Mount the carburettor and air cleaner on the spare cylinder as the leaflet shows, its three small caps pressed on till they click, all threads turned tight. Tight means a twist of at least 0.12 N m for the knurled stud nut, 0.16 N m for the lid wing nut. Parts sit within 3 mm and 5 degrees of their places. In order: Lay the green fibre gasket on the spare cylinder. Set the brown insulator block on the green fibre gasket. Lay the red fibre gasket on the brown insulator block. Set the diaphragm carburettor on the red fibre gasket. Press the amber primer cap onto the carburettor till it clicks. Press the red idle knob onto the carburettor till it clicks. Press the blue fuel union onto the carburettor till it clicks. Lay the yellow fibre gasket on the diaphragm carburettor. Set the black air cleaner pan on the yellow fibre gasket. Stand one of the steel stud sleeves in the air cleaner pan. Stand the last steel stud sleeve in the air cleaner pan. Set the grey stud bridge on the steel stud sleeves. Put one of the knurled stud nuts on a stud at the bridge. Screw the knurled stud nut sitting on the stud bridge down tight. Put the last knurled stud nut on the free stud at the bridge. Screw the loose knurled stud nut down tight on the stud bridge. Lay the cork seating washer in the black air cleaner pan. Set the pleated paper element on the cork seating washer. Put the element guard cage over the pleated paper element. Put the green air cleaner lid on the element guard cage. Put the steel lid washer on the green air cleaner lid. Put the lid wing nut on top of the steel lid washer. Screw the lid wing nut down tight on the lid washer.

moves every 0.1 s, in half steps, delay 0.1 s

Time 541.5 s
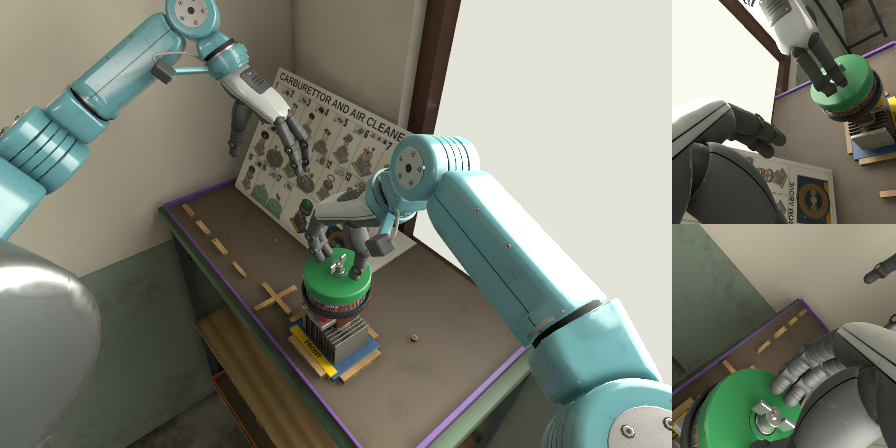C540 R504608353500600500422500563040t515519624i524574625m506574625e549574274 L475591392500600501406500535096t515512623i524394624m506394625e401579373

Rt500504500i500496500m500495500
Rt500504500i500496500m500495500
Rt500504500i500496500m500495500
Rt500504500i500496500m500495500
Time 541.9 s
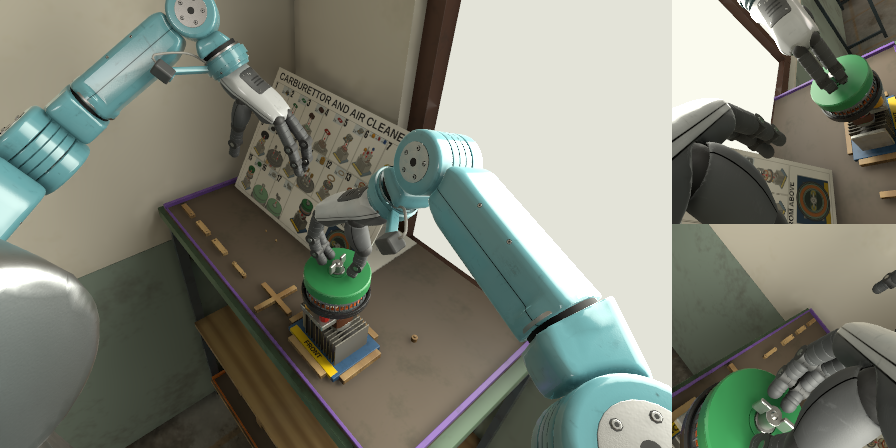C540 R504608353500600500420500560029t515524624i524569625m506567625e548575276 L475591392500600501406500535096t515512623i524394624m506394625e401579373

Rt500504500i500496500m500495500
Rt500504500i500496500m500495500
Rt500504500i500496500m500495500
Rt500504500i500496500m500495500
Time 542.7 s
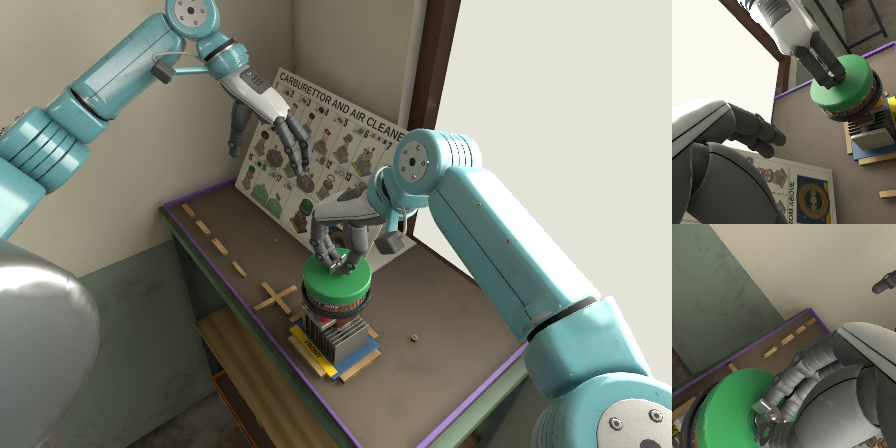C540 R504608353500600500420500560010t515533625i524560625m506557626e548575276 L475591392500600501406500535096t515512623i524394624m506394625e401579373

Rt500502499i500499500m500497499
Rt501510496i499496498m500492497
Rt502518493i498492497m499488495
R500502500500506500500
R500500498500542500500t502518493e508474472
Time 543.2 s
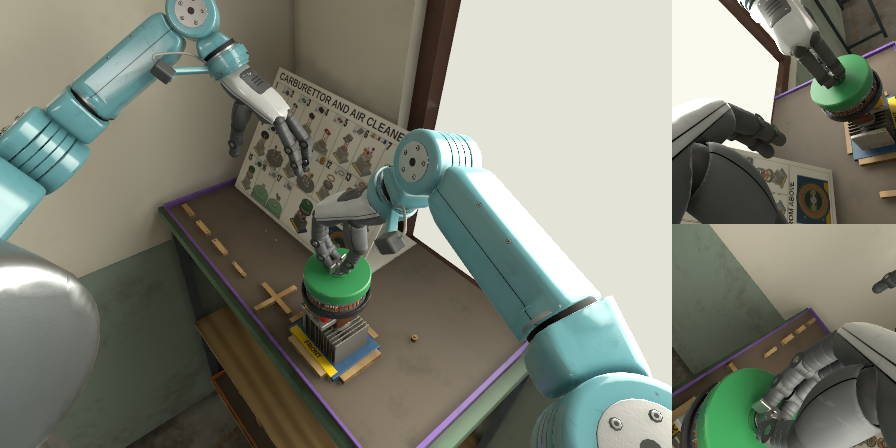C540 R504608353500600500420500560007t515535624i524558625m506556626e548575276 L475591392500600501406500535096t515512623i524394624m506394625e401579373

R500500500500580498500t502517494e502440451
R500500500502596500500t503519493i499492497
R502500500500600502500t506522492m500486493e475422468
R504500499500584502500t509525490i498492496m499483491
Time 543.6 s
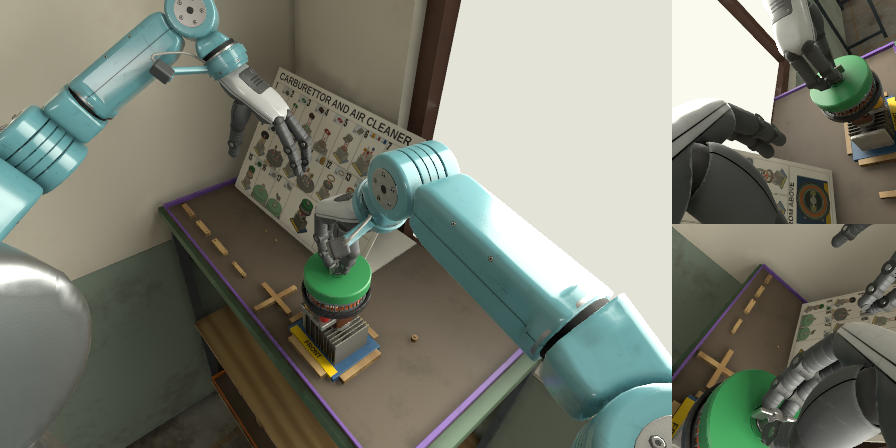C540 R503608353501600500457500590007t510536624i523556625m506559626e548565268 L475591392500600501406500535096t515512623i524394624m506394625e401579373

R504500499502548500500t512525490i498494497m498481490
Rt515525490m497482491
Rt516525490i499497499
Ri500501501
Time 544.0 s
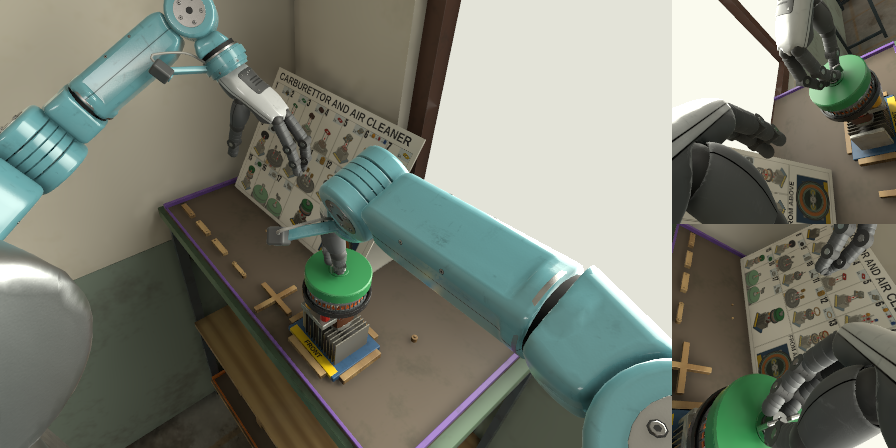C540 R502608353499600501493499600005t509536623i522550622m504562627e544556266 L474591392500600501406500535096t515512623i524394624m506394625e401579373

hold
hold
hold
R504504501498546498500
R503504504498582498500e443442521
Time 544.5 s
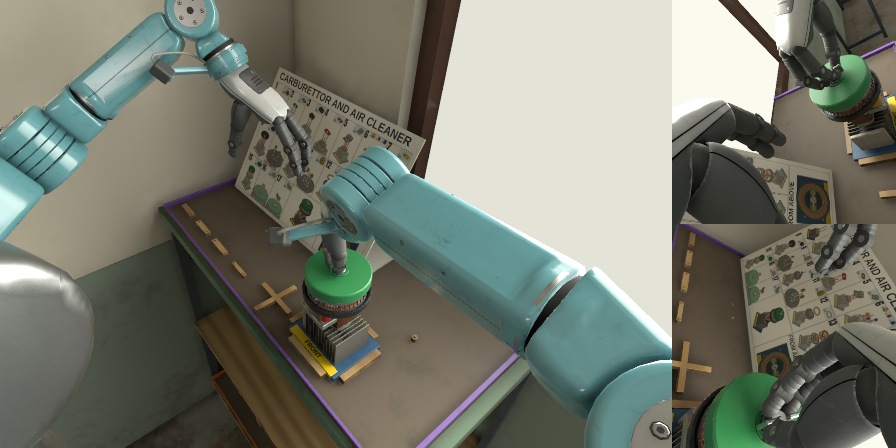C540 R502608353499600501497499600005t511537623i522551623m505562627e544556266 L475591392500600501406500535096t515512623i524394624m506394625e401579373

R502502502500562498500t512524490m500477489
R506502501500526498500i500501501m500478490
Rt517525490
hold
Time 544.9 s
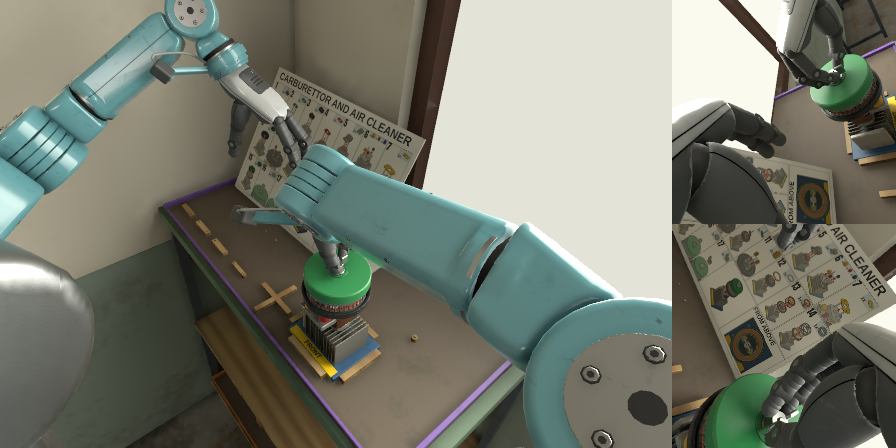C540 R502608353500600501530499595006t509536623i522552623m510561627e536549269 L475591392500600501406500535096t515512623i524394624m506394625e401579373

R502502502498504500500t515525489i500498498m493476486
hold
Rt516527489i500497499m493474486
R502502500498512500500m495476488
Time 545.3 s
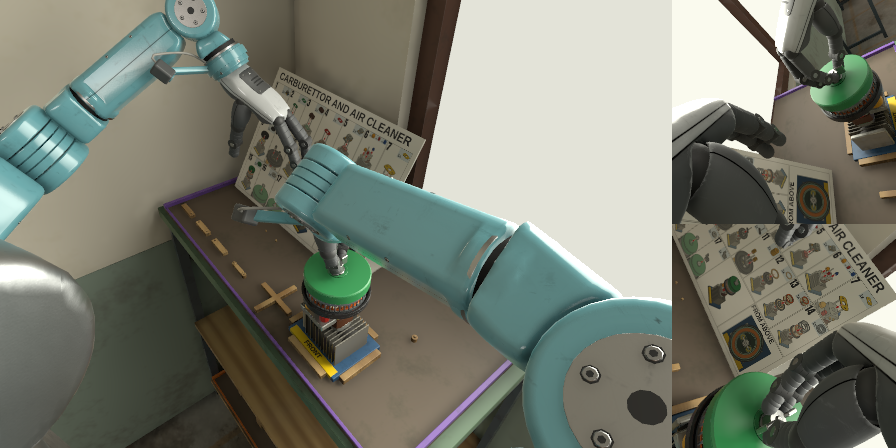C540 R502608353500600501531499595006t510536624i523552623m510561627e536549269 L475591392500600501406500535096t515512623i524394624m506394625e401579373

R504502501498550500500t518528488
R504502501498578500500e433464537
R506502501500558498500t511526490i499495498m496479491
hold
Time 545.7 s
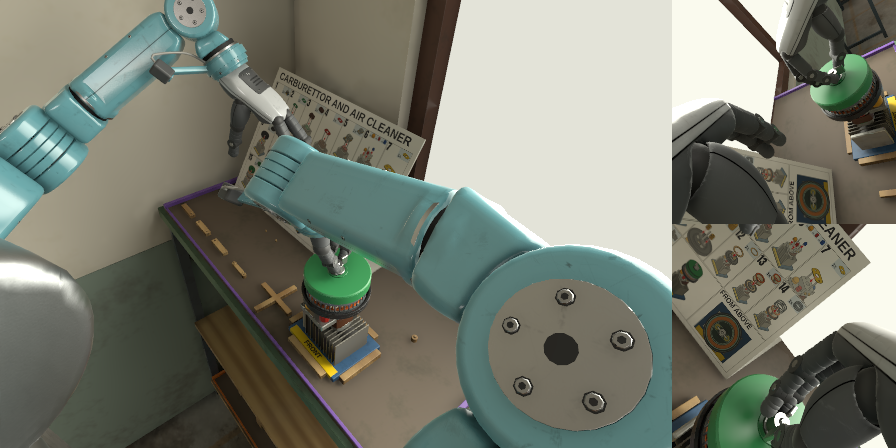C540 R501608354499600501560500580004t502537622i523550623m509562628e529545273 L474591393500600500406500535096t515512623i524394624m506394625e401579373

R511502494498510498500
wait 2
Rt521526493
Rt521522495i500501501m501481492
Rt519520495i500502501m501482492
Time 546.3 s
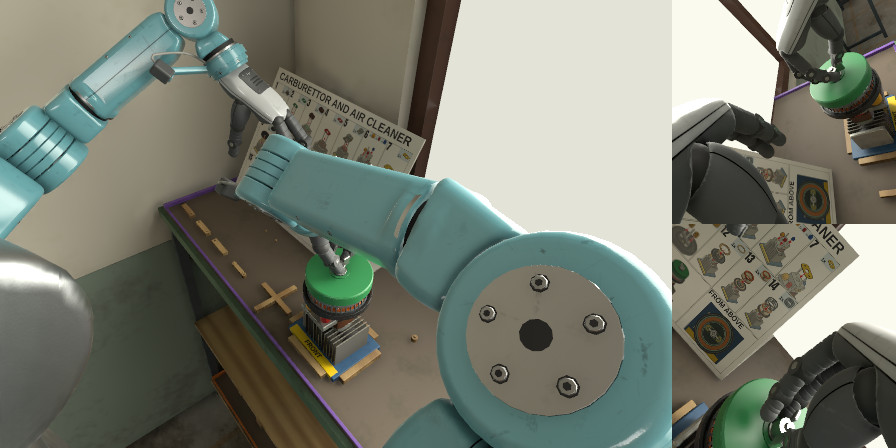C540 R501608354499600502563499578001t495537621i522546621m504561628e527544274 L474591392500600500406500535096t515512623i524394624m506394625e401579373

Rt517513498i501508502m501489494
Rt514496502i502517503m500505498
Rt513484503i501520503m500515499
Rt514482503i501521502m499513498
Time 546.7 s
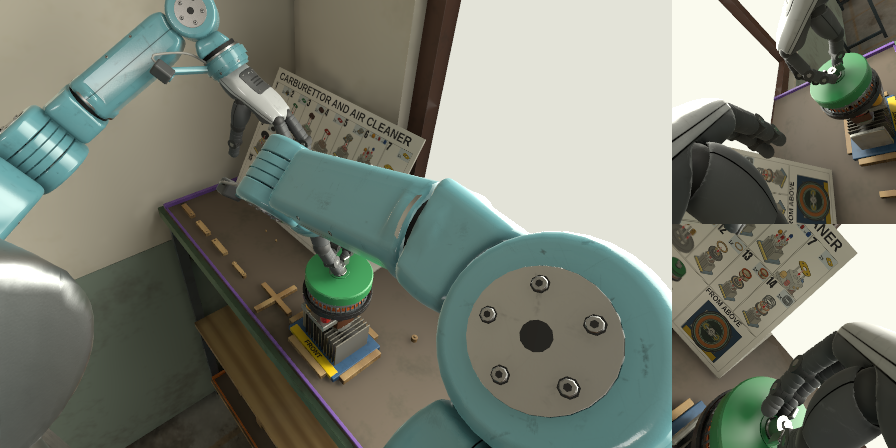C540 R502608354500600502564499577007t498536621i523554623m508562627e526544274 L475591392500600500406500535096t515512623i524394624m506394625e401579373

Rt516481503m498515499
Rt518488501m497513499
Rt507497500
Rt501502500m499500500
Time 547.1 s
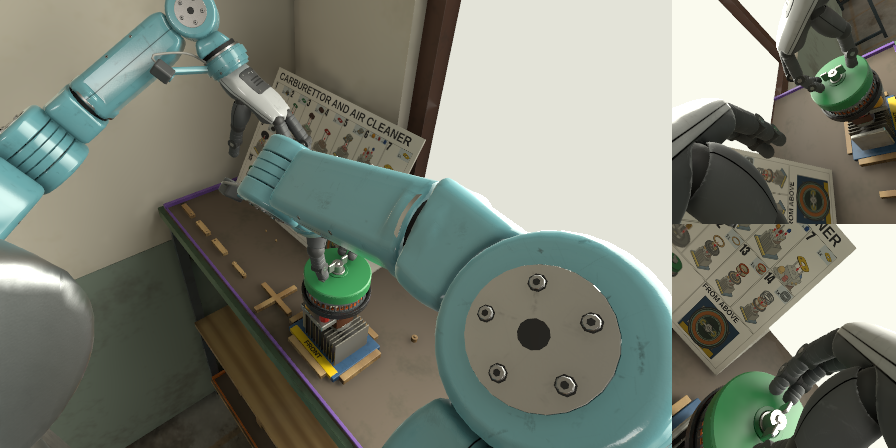C540 R503608353500600501565500576044t514517624i524574625m506577625e526544274 L475591392500600501406500535096t515512623i524394624m506394625e401579373

Rm501496501
hold
hold
hold
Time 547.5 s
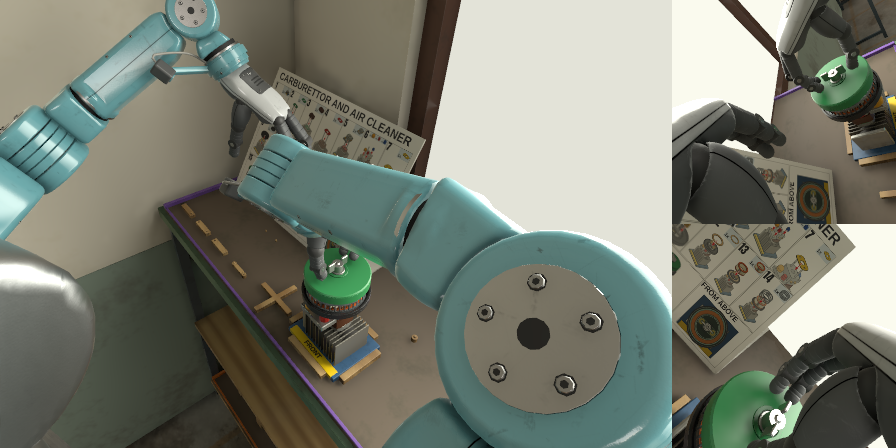C540 R503608353500600500565500576042t516518624i524575625m506576625e526544274 L475591392500600501406500535096t515512623i524394624m506394625e401579373

Rm500499500
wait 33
R502476498500498500500
R507454493500496500500
R528452469500492500500e538508462
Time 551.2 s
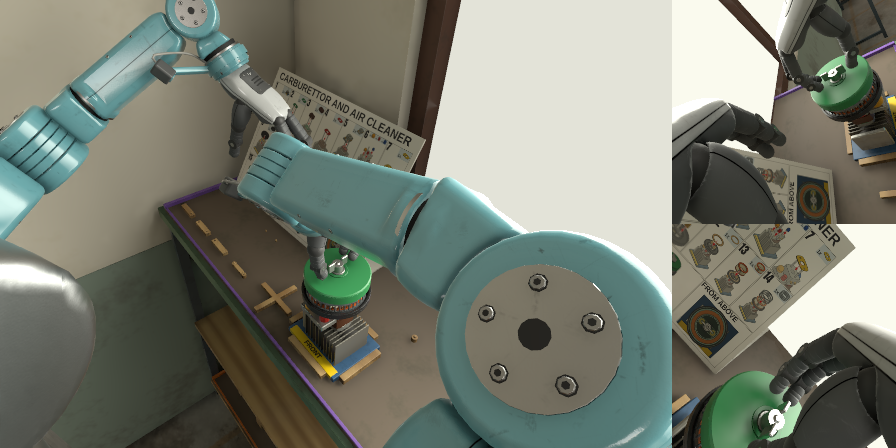C540 R503607353500600500565500576041t515519624i524575625m507575625e526543274 L475591392500600500406500535096t515512623i524394624m506394625e401579373

R552462443500490500500
R567470427498490500500e572526418
R571472422498490500500e571536414
R571478422500492500500e567548414
